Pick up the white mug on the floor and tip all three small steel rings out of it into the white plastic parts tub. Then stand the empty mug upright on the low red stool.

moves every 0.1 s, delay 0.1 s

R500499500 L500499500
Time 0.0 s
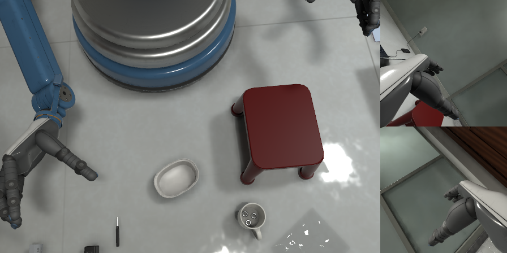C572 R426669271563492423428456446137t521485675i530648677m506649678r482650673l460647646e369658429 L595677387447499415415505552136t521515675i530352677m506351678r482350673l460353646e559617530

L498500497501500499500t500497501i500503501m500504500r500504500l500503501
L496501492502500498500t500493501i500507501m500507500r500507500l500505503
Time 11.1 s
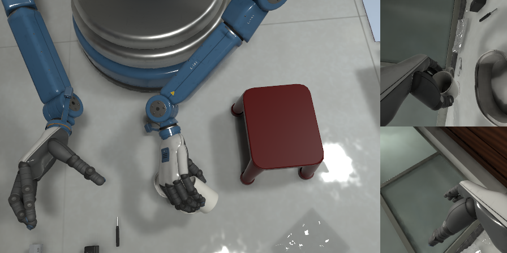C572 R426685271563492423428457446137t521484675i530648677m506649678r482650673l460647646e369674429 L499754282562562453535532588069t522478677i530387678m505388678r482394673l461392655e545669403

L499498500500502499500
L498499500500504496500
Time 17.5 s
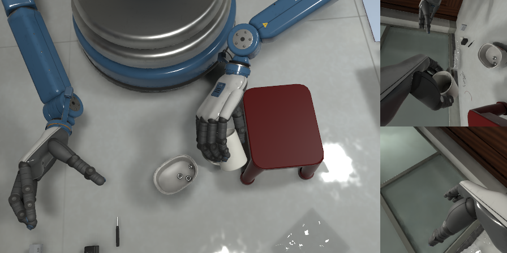C572 R426685271563492423428456446137t521484675i530648677m506649678r482650673l460647646e369674429 L524717310528572436578522558069t522478677i530387678m506388678r482394673l461392655e618627411

L526491511512491512500
L526492510512491513500
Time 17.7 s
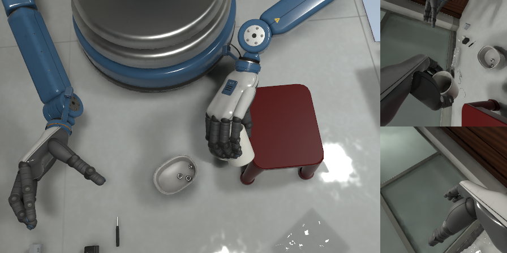C572 R426685271563492423428456446137t521484675i530648677m506649678r482650673l460647646e369674429 L528716312526578442574523563069t522478677i530387678m506388678r482394673l461392655e620624413

L526494511512492513500
L527495511511492512500
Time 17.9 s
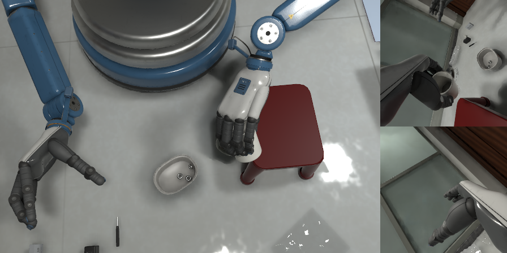C572 R426685271563492423428456446137t521484675i530648677m506649678r482650673l460647646e369674429 L534716315520587454566523572069t521478677i530387678m506388678r482394673l461392655e626616417

L527495511511491512500e515474509
L526497511512491513500
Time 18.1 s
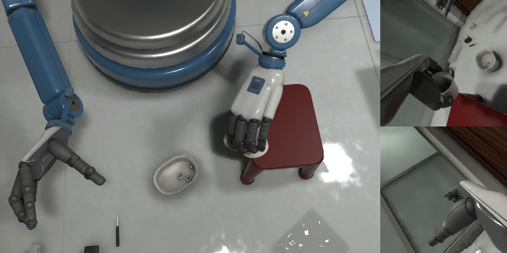C572 R426685271563492423428456446137t521484675i530648677m506649678r482650673l460647646e369674429 L539715317516590460561523576069t521478676i530387678m506388678r482394673l461392655e628614418

L527498510512491513500
L528499511512491513500
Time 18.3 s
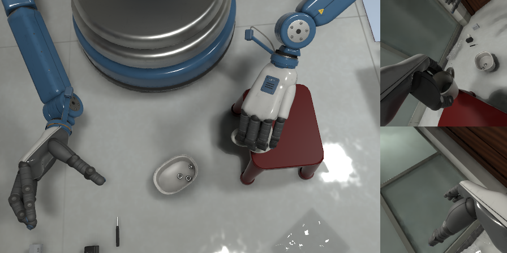C572 R426685271563492423428456446137t521484675i530648677m506649678r482650673l460647646e369673429 L545716321507596472551520583069t521478676i530387678m506388678r482394673l461392655e632606421

L528499511512492513500
L527501511512492512500
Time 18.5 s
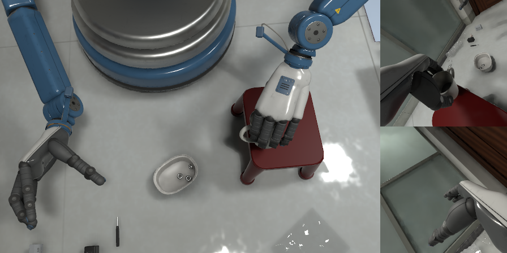C572 R426685271563492423428456446137t521484675i530648677m506649678r482650673l460647646e369673429 L551716324499598481544517588069t521478676i530387678m506388678r482394673l461392655e635601423

L528503511512492512500t503472495i498520497m501509499
L528505512512492512500
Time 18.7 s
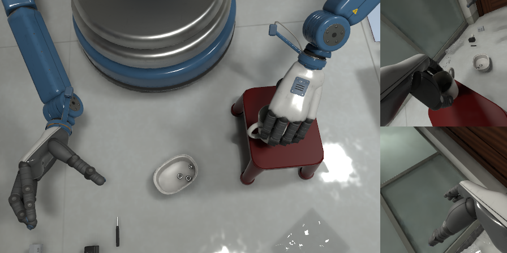C572 R426685271563492423428456446137t521484675i530648677m506649678r482650673l460647646e369673429 L555717326493599488539514591069t521478676i530387678m506388678r482394673l461392655e636598424

L528506511510492510500
L524506511508494508500
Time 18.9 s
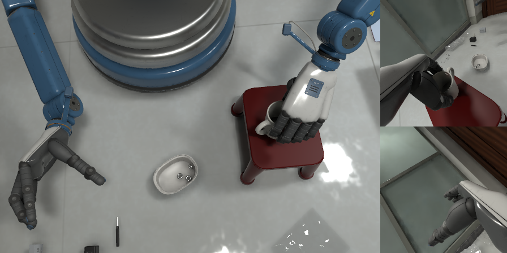C572 R426685271563492423428456446137t521484675i530648677m506649678r482650673l460647646e369673429 L560718328485599496533509594069t522478677i529387678m506388678r482394673l461392655e637594425

L519505509505496505500
L513502506502498503500
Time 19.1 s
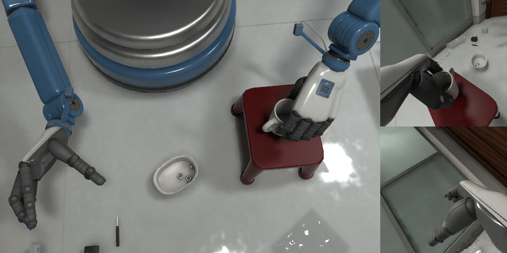C572 R426685271563492423428456446137t521484675i530648677m506649678r482650673l460647646e369673429 L565720331479598500528506596069t522478677i529387678m506388678r482394673l461392655e638591425

L506501504501499501500
L502499501
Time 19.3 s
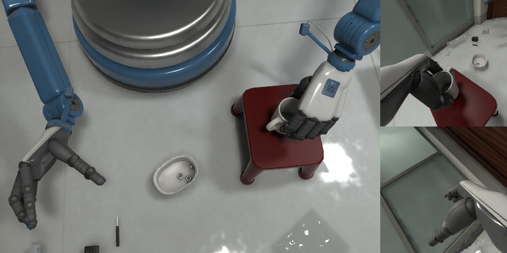C572 R426685271563492423428456446137t521484675i530648677m506649678r482650673l460647646e369673429 L567721332477597501527505596069t522478677i529387678m506388678r482394673l461392655e639590426

hold
L500497500500500499500
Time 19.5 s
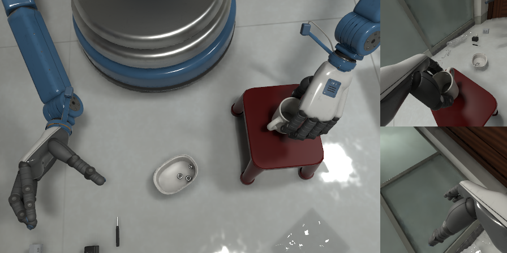C572 R426685271563492423428456446137t521484675i530648677m506649678r482650673l460647646e369673429 L568721332477597502527505596069t522478677i529387678m506388678r482394673l461392655e639590426

hold
L500498501
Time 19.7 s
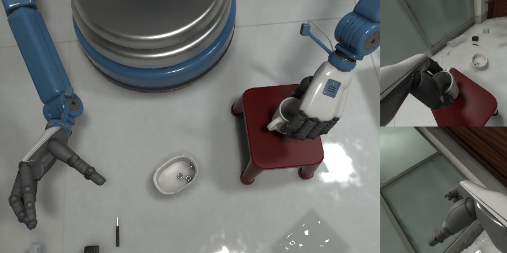C572 R426685271563492423428456446137t521484675i530648677m506649678r482650673l460647646e369673429 L568721332478598502527504596069t522478677i529387678m506388678r482394673l461392655e639589425

L499502501
L499505501501500499500
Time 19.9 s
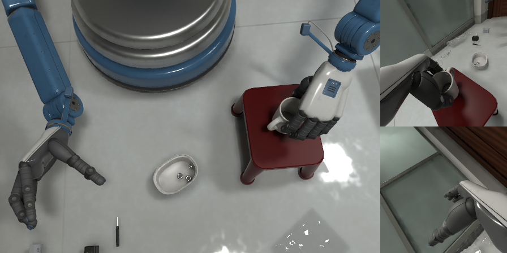C572 R426685271563492423428456446137t521484675i530648677m506649678r482650673l460647646e369673429 L568721332478598502527504596069t522478677i529387678m506388678r482394673l461392655e639590425

L499508500502500498500
L500510500502500498500
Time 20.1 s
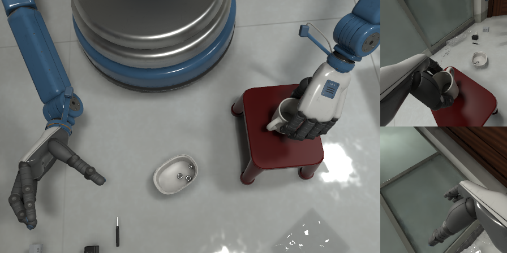C572 R426685271563492423428456446137t521484675i530648677m506649678r482650673l460647646e369673429 L568723332479598503527503596069t522478677i529387678m506388678r482394673l461392655e639590425

L500511501
L500508501501500499500
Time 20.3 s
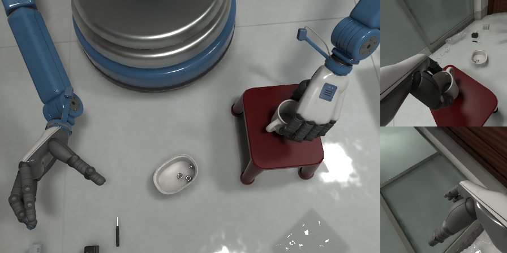C572 R426685271563492423428456446137t521484675i530648677m506649678r482650673l460647646e369673429 L568726332480598504527501596069t522478677i529387678m506388678r482394673l461392655e638591423

L499504500
L500501500
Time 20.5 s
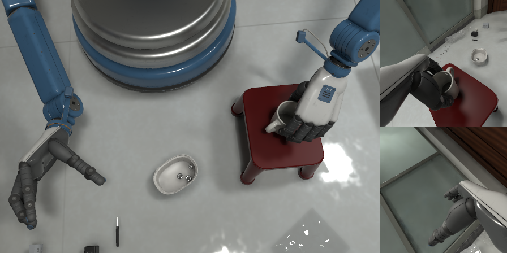C572 R426685271563492423428456446137t521484675i530648677m506649678r482650673l460647646e369673429 L568728332480598505527500596069t522478677i529387678m506388678r482394673l461392655e637593422

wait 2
L500501500t500479497i499515498m501506499
Lt500493500i500505500m500502500
L500501501t500501500i500499500m500499500
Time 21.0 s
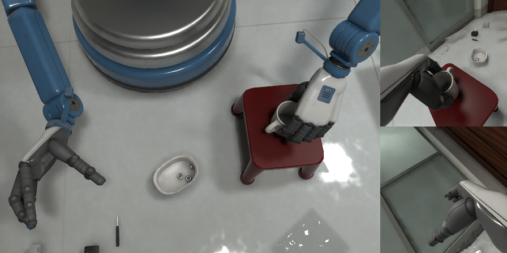C572 R426685271563492423428456446137t521484675i530648677m506649678r482650673l460647646e369673429 L568728332480598505527500596071t522480677i530387678m506388678r482394673l461392655e637593422

Lr500499500l500499500
Li500499500m500499500r500498500l500498500
Lt500501500i500499500m500499500
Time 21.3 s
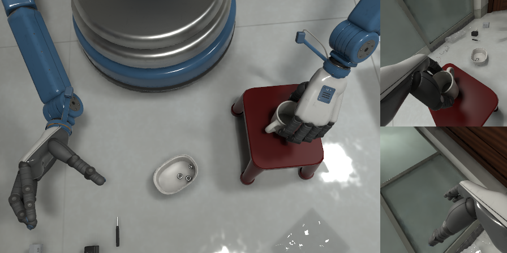C572 R426685271563492423428456446137t521484675i530648677m506649678r482650673l460647646e369673429 L568728332481598505527500596073t523481677i530386678m506387678r482394673l461392655e637593422

Lt500502500i500497500m500497500r500496500l500496500
Lt500507500i500493500m500493500r500491500l500492500
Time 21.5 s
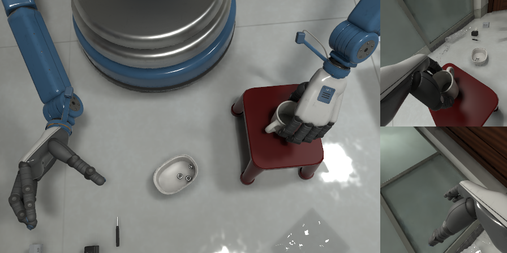C572 R426685271563492423428456446137t521484675i530648677m506649678r482650673l460647646e369673429 L568728332481598505527501596074t522481677i530385678m506386678r482393673l461390655e637593422

Lt499506500r500488500l501492500
Lt499504500i500497500m500496500l500491500
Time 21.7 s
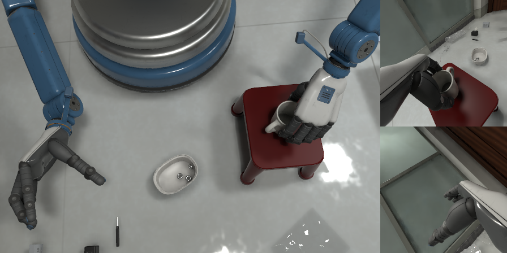C572 R426685271563492423428456446137t521484675i530648677m506649678r482650673l460647646e369673429 L568728332481598505527500596084t522486677i530379678m506381678r482385673l461383655e637593422

Li500501500l500494500
Li500502500
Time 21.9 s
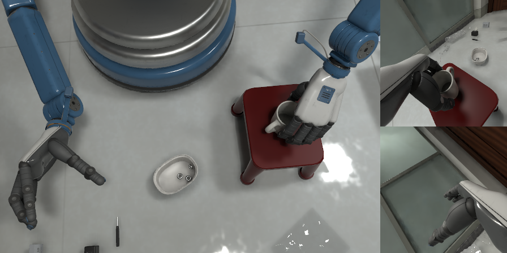C572 R426685271563492423428456446137t521484675i530648677m506649678r482650673l460647646e369673429 L568728332481598505527500596086t522487677i530380678m506380678r482380673l461378655e637593422

Lt500501500i500499500m500499500r500498500l500498500
L500496500t500505500i500496500m500495500r500494500l500495500
L501492500t500508500i500492500m500492500r500491500l500493499
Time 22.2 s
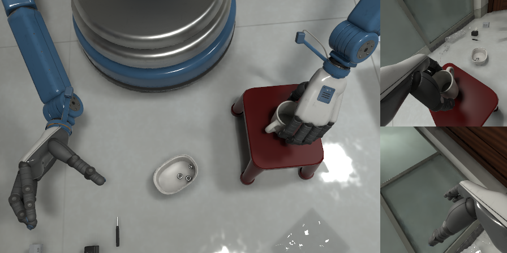C572 R426685271563492423428456446137t521484675i530648677m506649678r482650673l460647646e369673429 L568728332481598505527500596087t522487677i530379678m506380678r482380673l461376655e637593422

L503485500t500511500i500490500m500490500r500489500l500492498
L504478499i500492500m500492500r500492500l500494498
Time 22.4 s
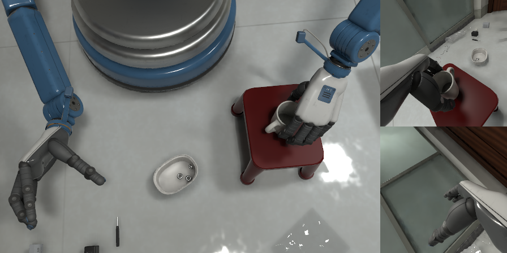C572 R426685271563492423428456446137t521484675i530648677m506649678r482650673l460647646e369673429 L568726332481598505527500596097t521493677i530374678m506374678r482373673l461371654e638591422

L505469499t500505500e506475500
L506463499
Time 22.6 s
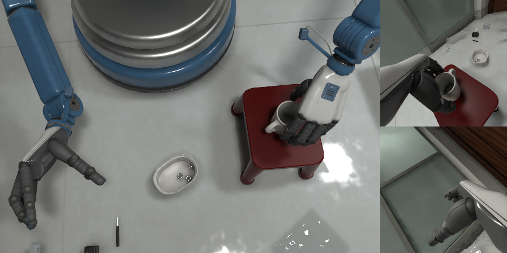C572 R426685271563492423428456446137t521484675i530648677m506649678r482650673l460647646e369673429 L569723332481598505527501596107t521498677i530369678m506370678r482368673l461368653e639589423

L508459499
L507459499
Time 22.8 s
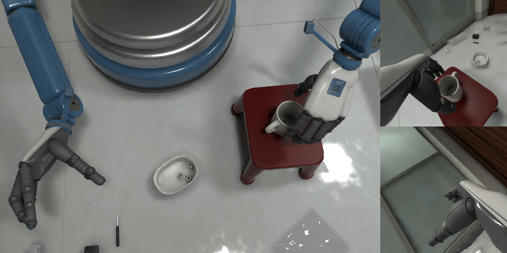C572 R426685271563492423428456446137t521484675i530648677m506649678r482650673l460647646e369673429 L571715331481598504527501596110t521499677i530368678m506368678r482367673l461367653e640583424

L505468499
L503479500
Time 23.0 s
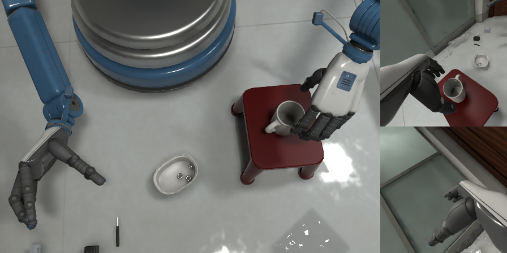C572 R426685271563492423428456446137t521484675i530648677m506649678r482650673l460647646e369673429 L572707331481598504527501596110t521500677i530368678m506368678r482367673l461367653e642577427

L500490500
L500496500
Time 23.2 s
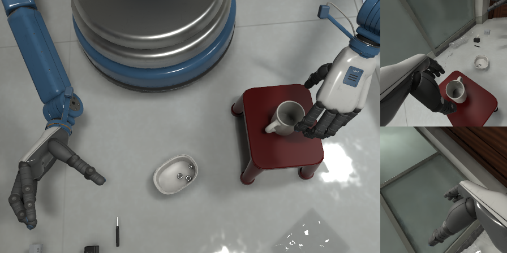C572 R426685271563492423428456446137t521484675i530648677m506649678r482650673l460647646e369673429 L573702331481598504527501596110t521500677i530368678m506368678r482367673l461367653e642574429

hold
hold
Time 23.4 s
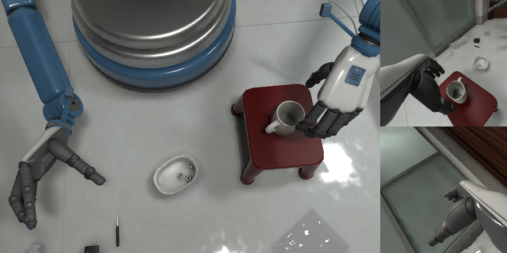C572 R426685271563492423428456446137t521484675i530648677m506649678r482650673l460647646e369673429 L573701331481598505527501596110t521500677i530368678m506368678r482367673l461367653e642574429

hold
hold
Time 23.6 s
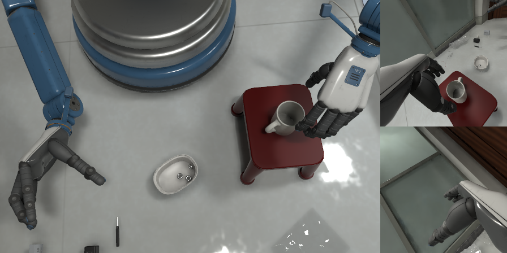C572 R426685271563492423428456446137t521484675i530648677m506649678r482650673l460647646e369673429 L573701331480598505527501596110t521500677i530368678m506368678r482367673l461367653e642574429

hold
hold
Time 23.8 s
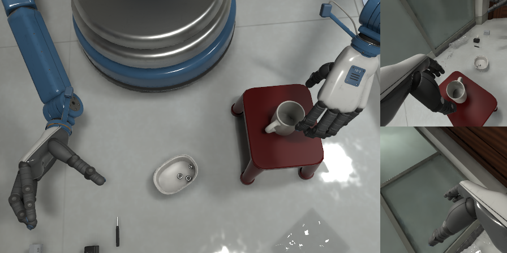C572 R426685271563492423428456446137t521484675i530648677m506649678r482650673l460647646e369673429 L573701331480598505527501596110t521500677i530368678m506368678r482367673l461367653e642574429

hold
hold
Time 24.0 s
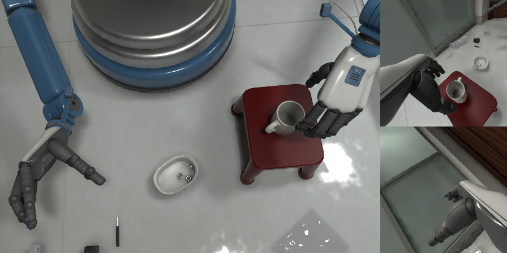C572 R426685271563492423428456446137t521484675i530648677m506649678r482650673l460647646e369673429 L573701331480598505527501596110t521500677i530368678m506368678r482367673l461367653e642574429

hold
hold
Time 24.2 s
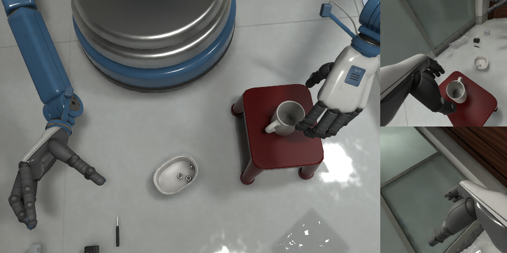C572 R426685271563492423428456446137t521484675i530648677m506649678r482650673l460647646e369673429 L573701331480598505527501596110t521500677i530368678m506368678r482367673l461367653e642574429

done
